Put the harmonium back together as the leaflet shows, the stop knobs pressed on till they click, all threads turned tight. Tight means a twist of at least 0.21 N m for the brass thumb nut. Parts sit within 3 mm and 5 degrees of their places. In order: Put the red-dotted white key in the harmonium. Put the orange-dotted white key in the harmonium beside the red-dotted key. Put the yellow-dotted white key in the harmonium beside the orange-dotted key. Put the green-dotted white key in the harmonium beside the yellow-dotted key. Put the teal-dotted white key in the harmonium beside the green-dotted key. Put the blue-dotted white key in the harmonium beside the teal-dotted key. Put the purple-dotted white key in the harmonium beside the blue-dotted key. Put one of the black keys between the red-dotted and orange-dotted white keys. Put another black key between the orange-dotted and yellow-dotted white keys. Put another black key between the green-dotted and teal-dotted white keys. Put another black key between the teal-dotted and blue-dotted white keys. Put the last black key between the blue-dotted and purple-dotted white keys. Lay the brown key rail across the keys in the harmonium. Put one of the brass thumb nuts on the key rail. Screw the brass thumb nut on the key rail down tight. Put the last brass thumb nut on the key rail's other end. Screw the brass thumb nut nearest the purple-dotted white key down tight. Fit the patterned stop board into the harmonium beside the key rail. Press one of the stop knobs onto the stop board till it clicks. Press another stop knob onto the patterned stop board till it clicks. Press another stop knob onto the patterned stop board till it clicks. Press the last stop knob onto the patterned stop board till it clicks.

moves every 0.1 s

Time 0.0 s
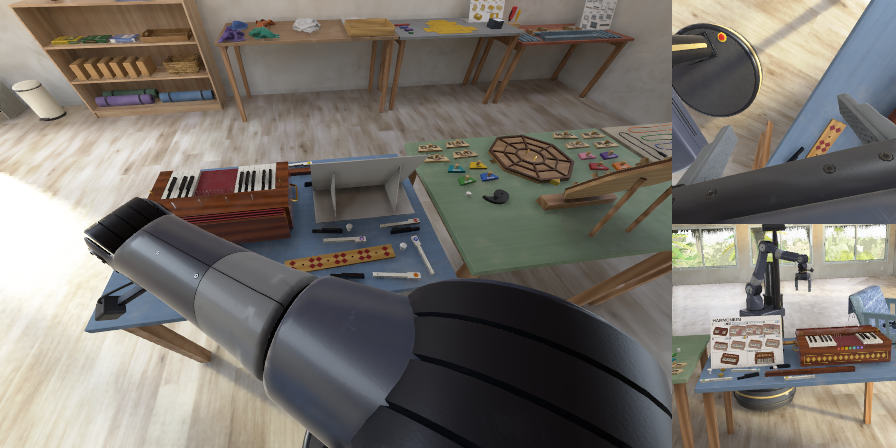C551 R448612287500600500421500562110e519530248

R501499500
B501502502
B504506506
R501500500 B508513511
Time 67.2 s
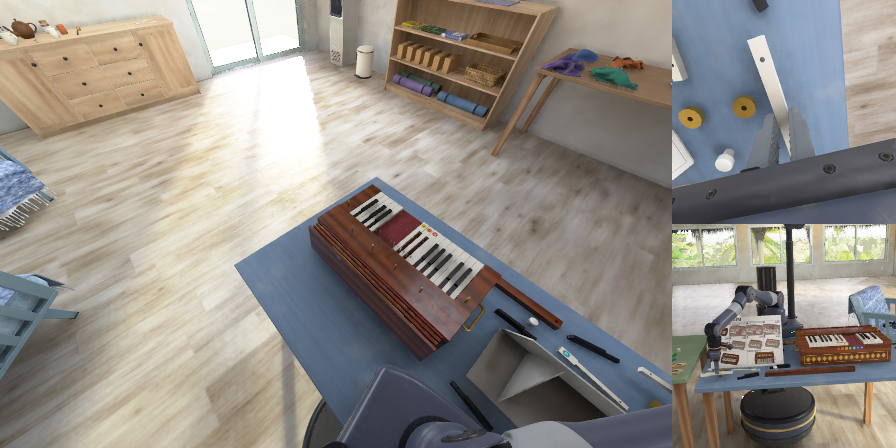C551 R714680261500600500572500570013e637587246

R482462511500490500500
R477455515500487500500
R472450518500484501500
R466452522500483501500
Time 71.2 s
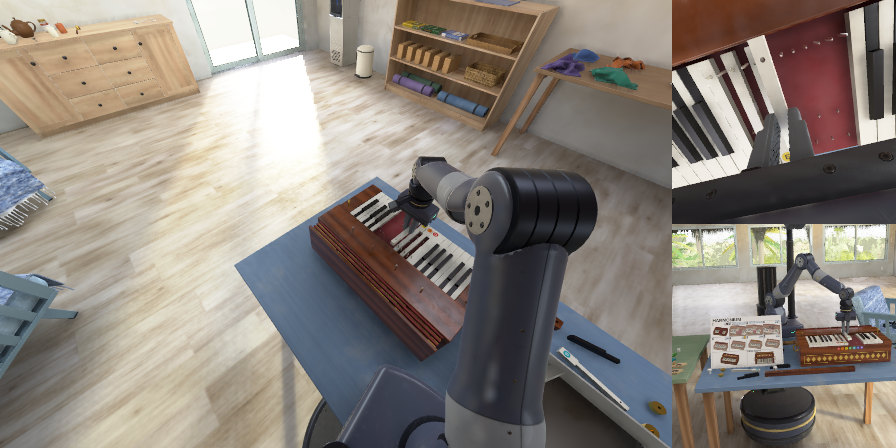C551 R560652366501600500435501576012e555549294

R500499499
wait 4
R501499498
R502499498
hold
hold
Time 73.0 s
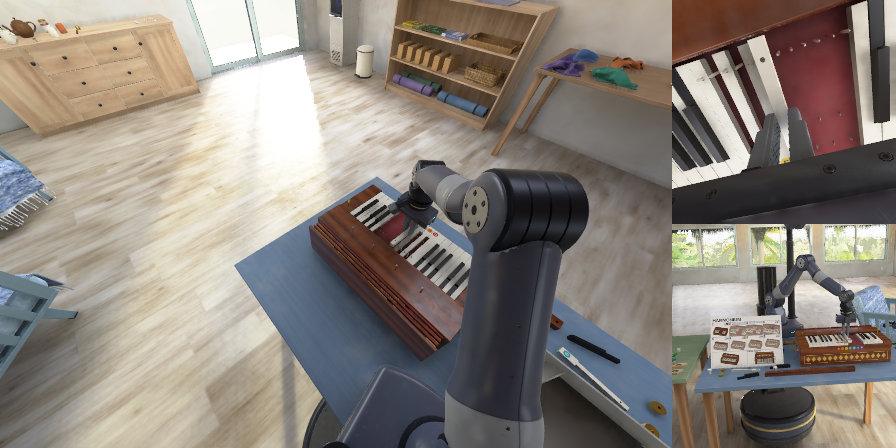C551 R560656367500600500436500577012e556551295

R500505499
R500505499
R500504499
R501503499
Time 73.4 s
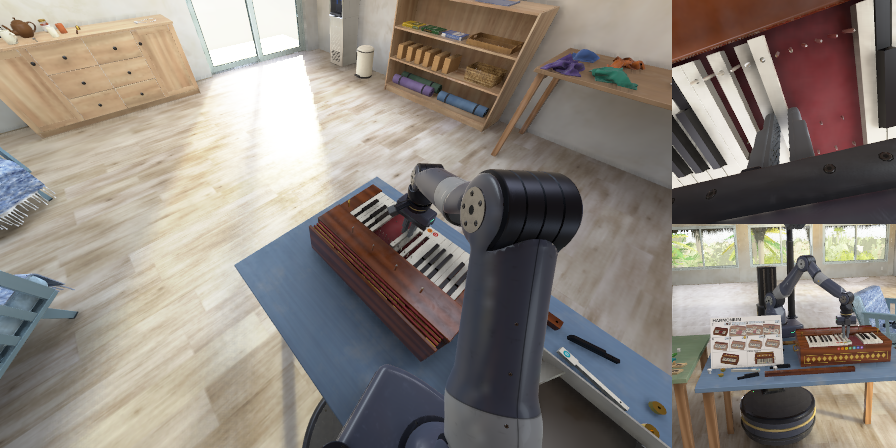C551 R560658367500600500436500577012e556552296

R501504499
R500504498
R500499499
hold
hold
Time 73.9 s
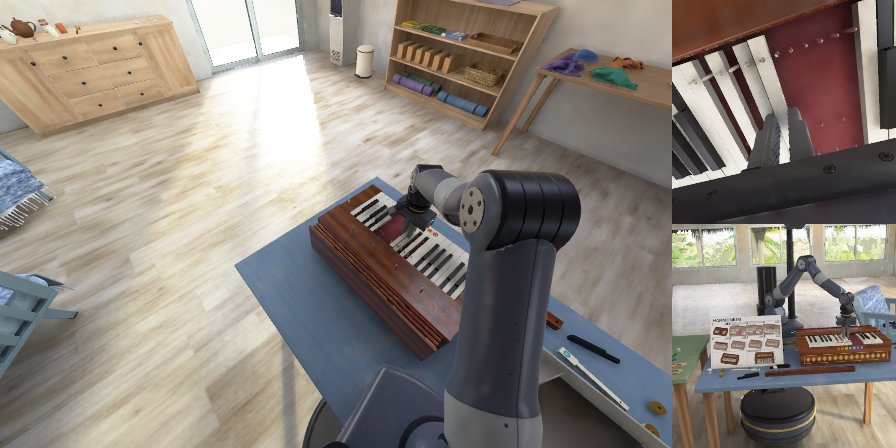C551 R560659367500600500436500577012e556552297

hold
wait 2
R500499498500500500510
R500499498500500500505
hold
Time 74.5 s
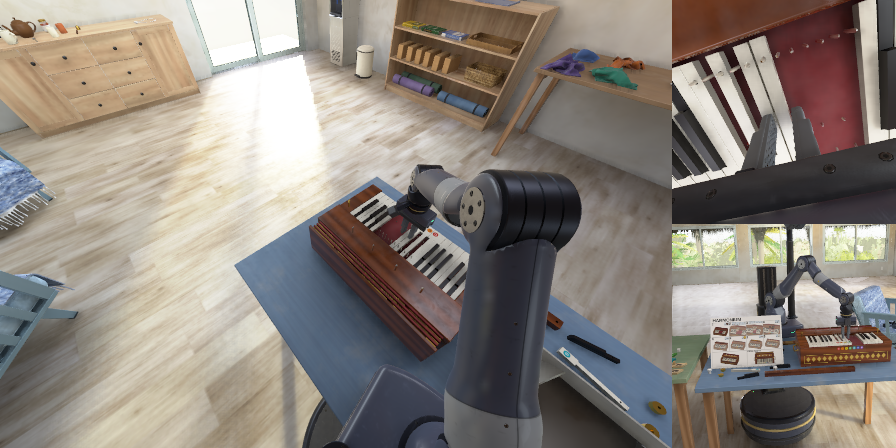C551 R560659366500600500436500577017e556552297

hold
R500497499
R500489499
R501480499
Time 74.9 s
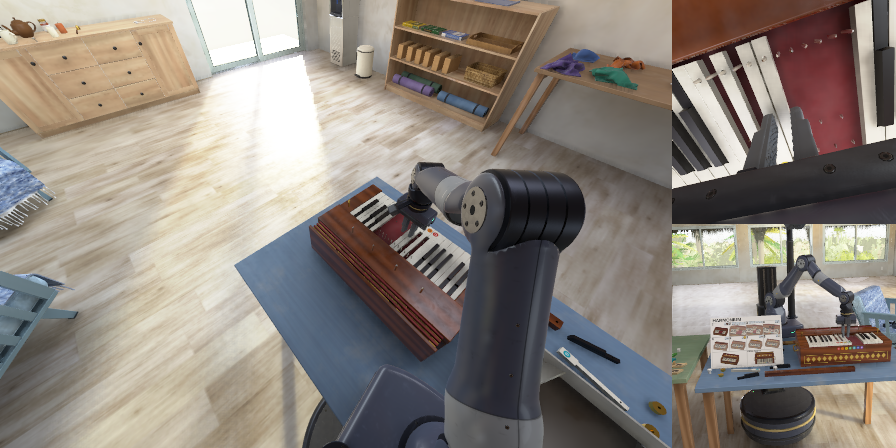C551 R560656366500600500436500577017e556551296

R503476497500498500500
R506477493500497500500
R512485488500495500500
R517493484500494500500
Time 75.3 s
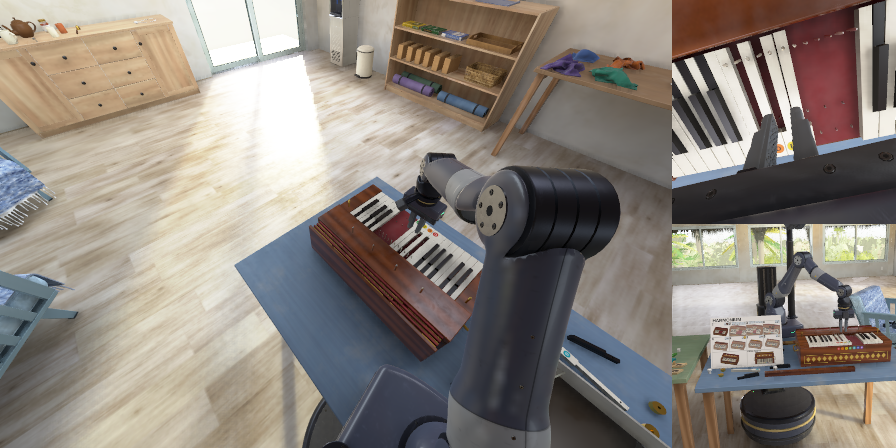C551 R564648363500600500431500573017e557546291

R520498482500494500500
R520498482500494500500
R520498482500494500500
R520499481500494500500
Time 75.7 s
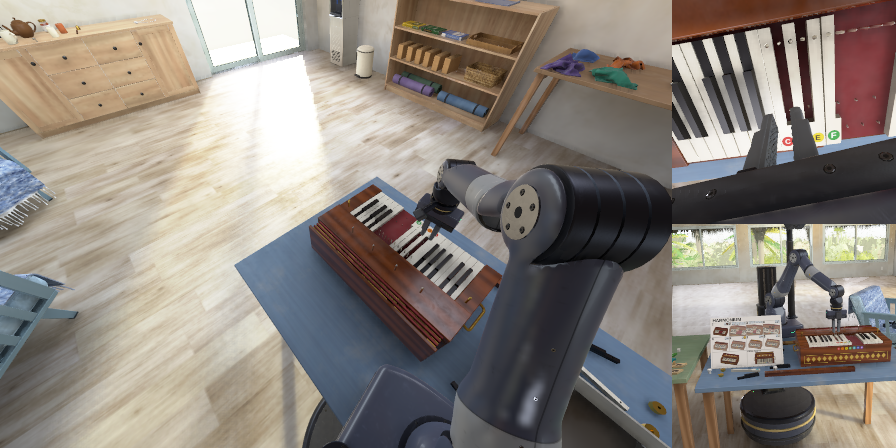C551 R573648356500600500425500566017e560543286

R520499481500494500500
R521499481500494500500
R524499477500492499500
R530499472500491499500
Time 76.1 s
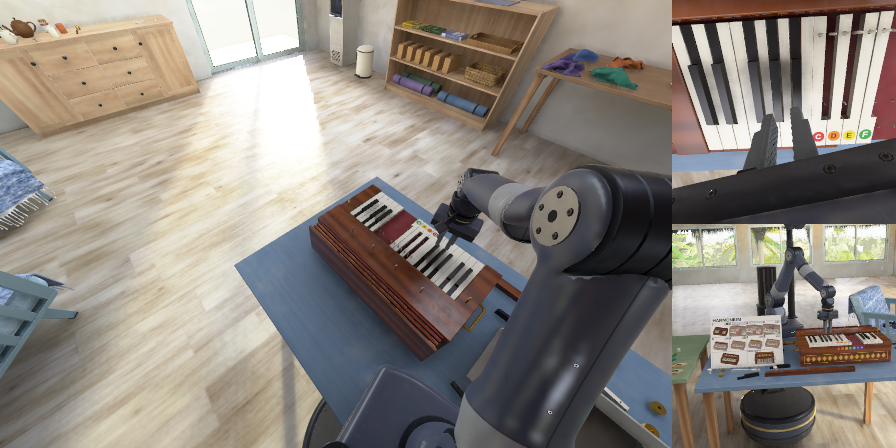C551 R582648347501600500418500558017e564539281

R538499466500489500500
R545500460500486500500
R548500458500485500500
R547499457499486500500
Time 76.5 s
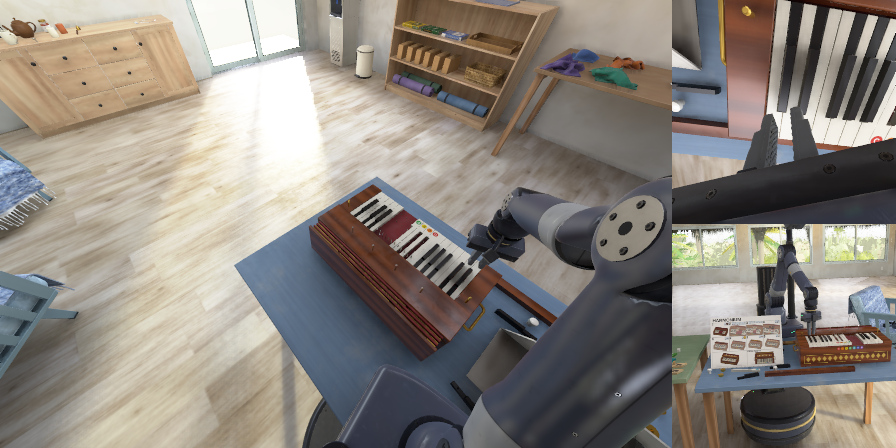C551 R602648330500600500408500540017e571535272

R547499457499486499500
R548499457500485499500
R549499457500485500500
R548499457499486500500
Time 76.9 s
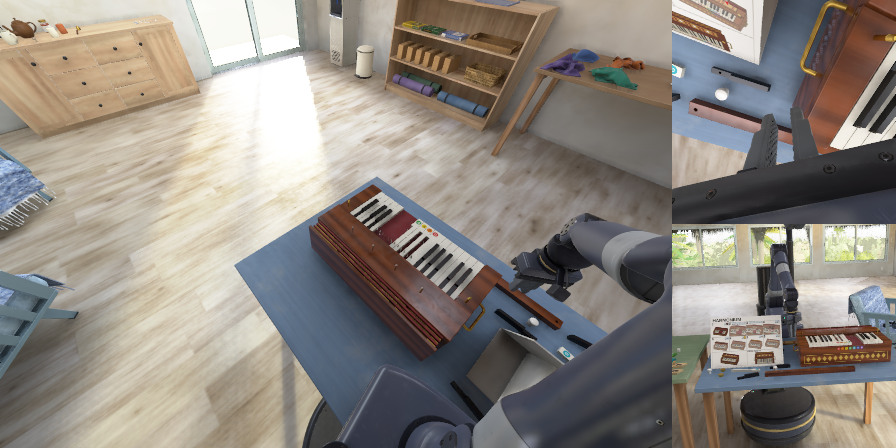C551 R622648312499600500402499519017e579534264

R548499457499485499500
R547500458500485499500
R547500458500486499500
R546500459499486499500
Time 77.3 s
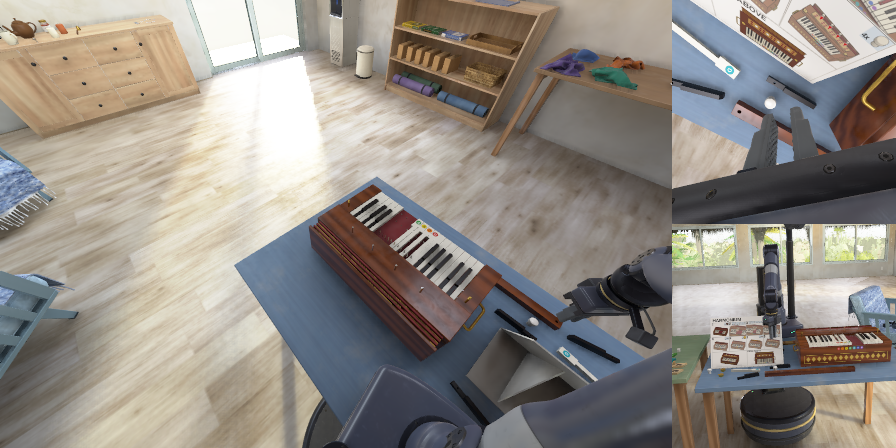C551 R643648294500600501400500497017e588534257

R544503461499485500500
R543508462500485500500
R540515464500484499500
R536522467499484499500
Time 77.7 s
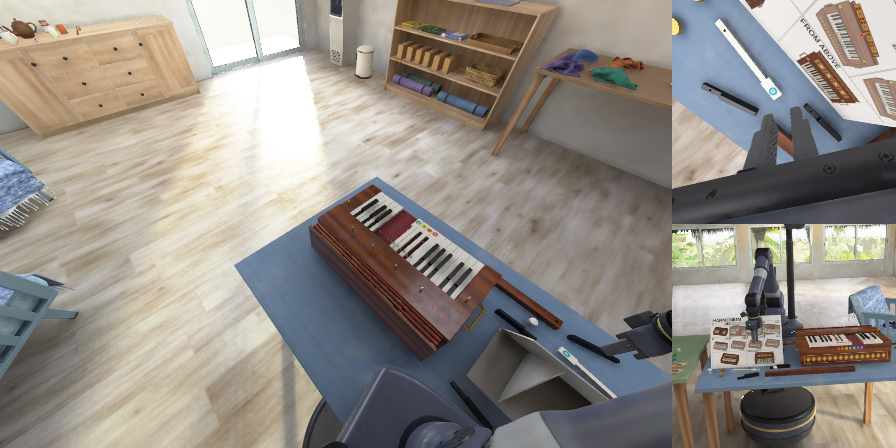C551 R661653278500600501404500474017e599539252

R532532473499483499500
R526538478500483499500
R519536483500486499500
R514530488500489500500
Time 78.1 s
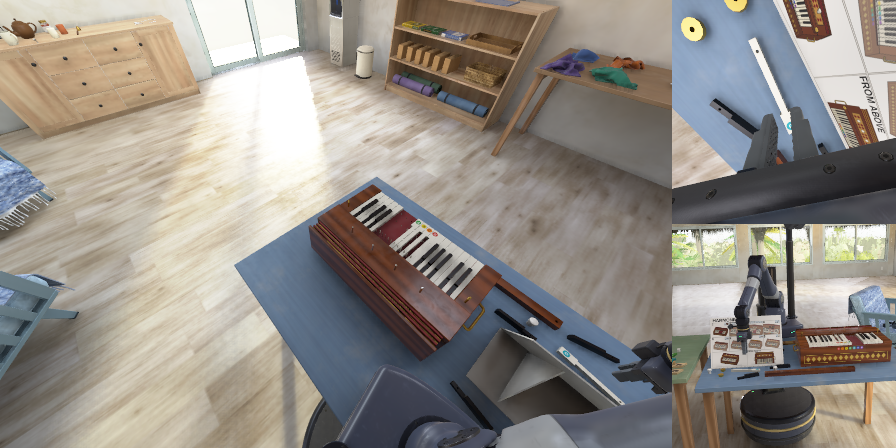C551 R671668269500600500412500453017e612549250

R510523492500492500500
R505516495500495499500
R502508497
hold
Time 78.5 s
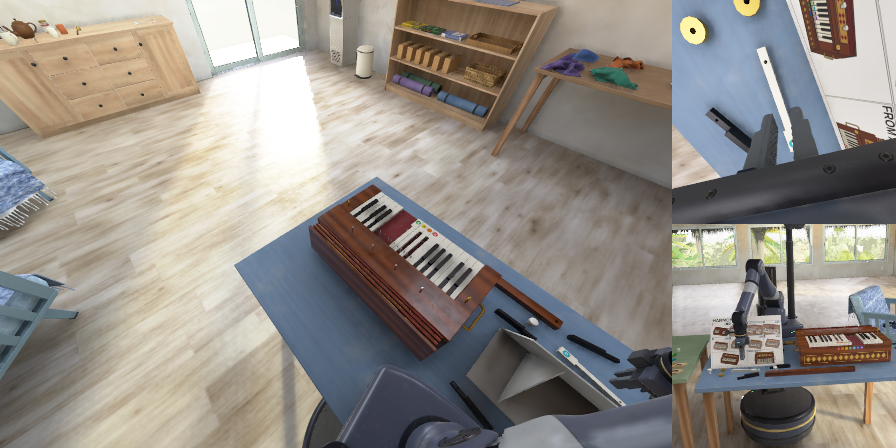C551 R673674267500600500415500447017e617554250

hold
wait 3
R499499501
hold
hold
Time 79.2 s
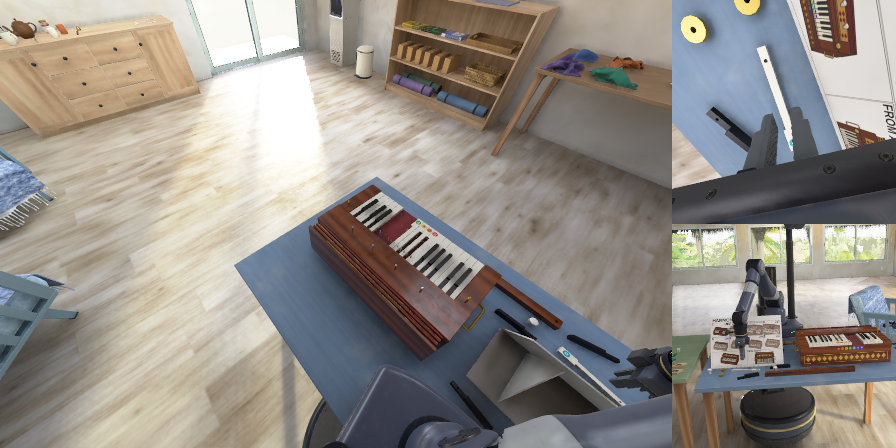C551 R673674268500600500415500447017e617554250

R499501500500500500511
R500506501
R500513503
R501519504500499500500
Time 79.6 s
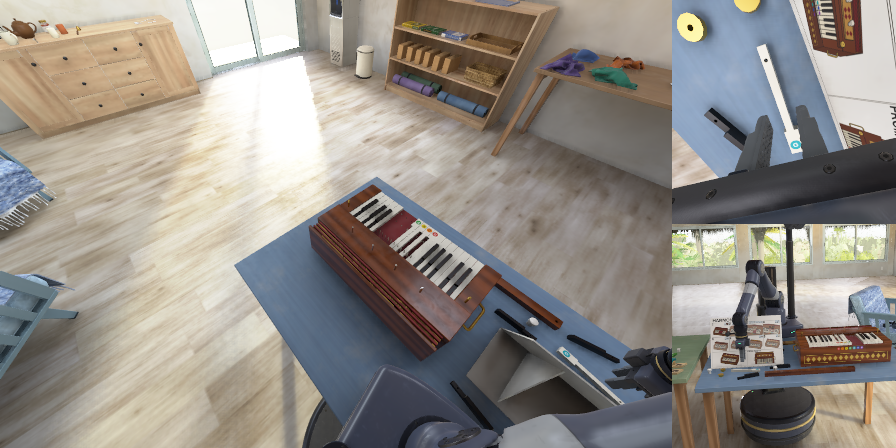C551 R673677268500600500415500447028e618555251

R501523505
R500524504
R500521502
R500517501500500500500
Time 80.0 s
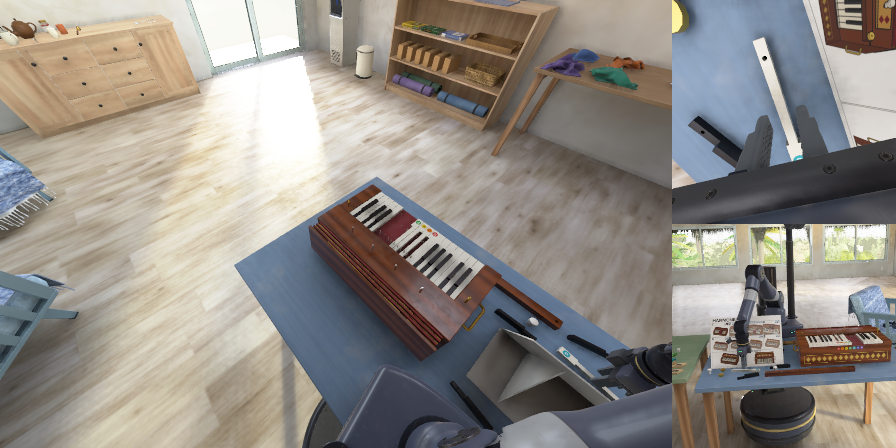C551 R674687270500600500416500446028e623562253

R499513500
R499506500
hold
hold
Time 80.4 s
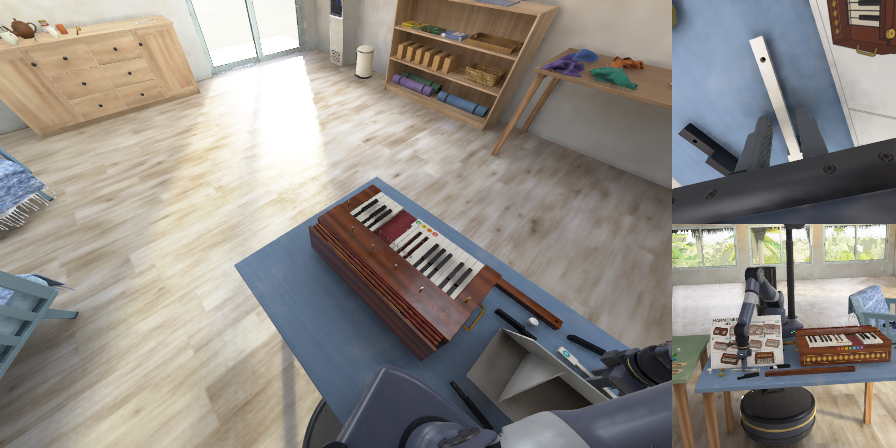C551 R674690270500600500416500446028e624564254

R499500499500500500472
hold
hold
R500499500
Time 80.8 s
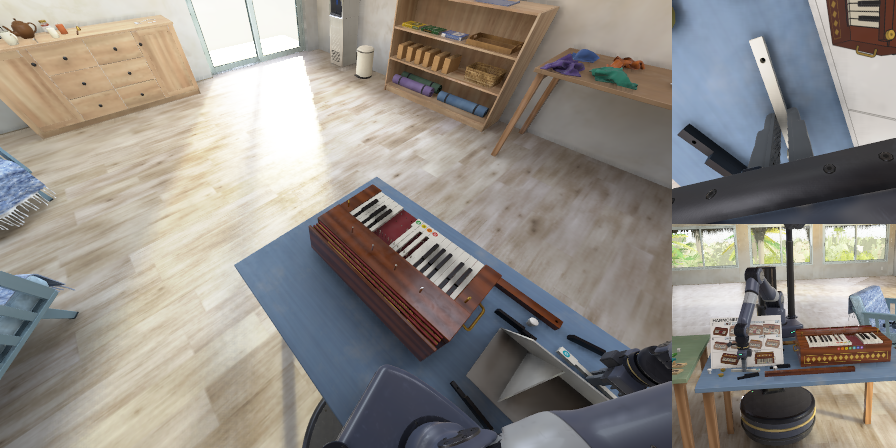C551 R674690270500600500416500446010e624565254

hold
hold
R499498500
R499490500
R499481500
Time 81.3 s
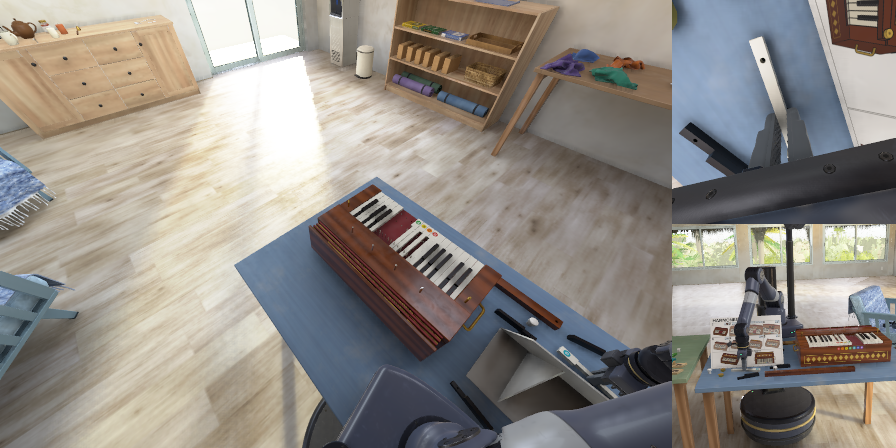C551 R674689270500600500416500446010e624564253

R497473502500502500500
R493468504500504500500
R489466508500508500500
R485464512500511500500
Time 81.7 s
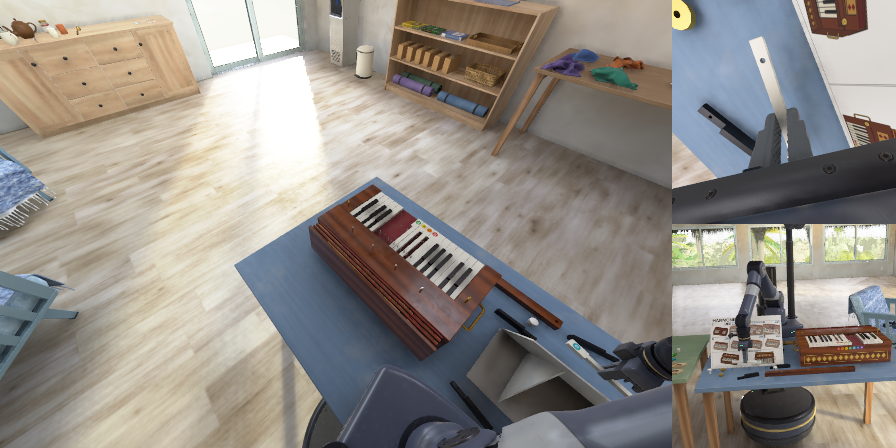C551 R671676272500600500412500452010e617555253

R480458517500514500500
R475452520500516500500
R470453524500518501500
R466458528500519501500
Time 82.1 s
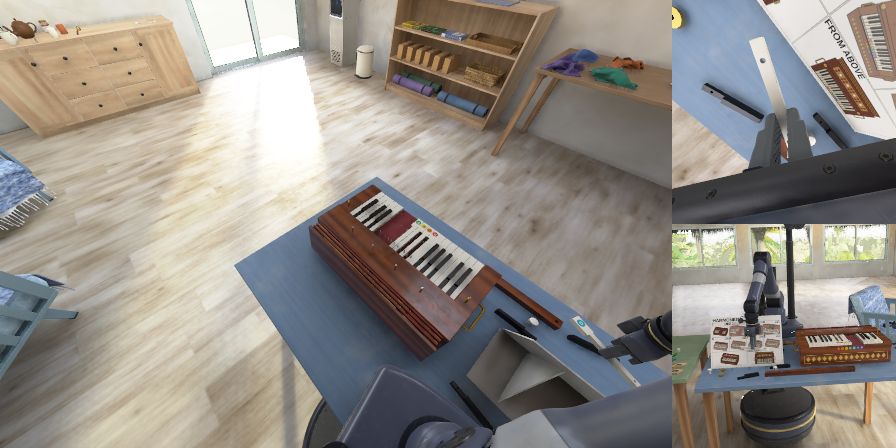C551 R661657281501600500403500474010e603542254

R461467532500518501500
R457476536500516500500
R454486539501515500500
R453493540501514501500
